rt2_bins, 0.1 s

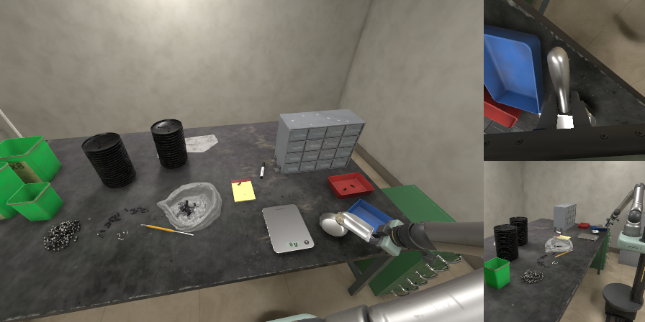R 327 -420 80, 47 2 -88, -59 75 -29, 17. Base. Camera 17 135 789, 76 -13 -64, -17 -99 0

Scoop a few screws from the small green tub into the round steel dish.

0 126 124 127 127 129 128 255 128 128 128
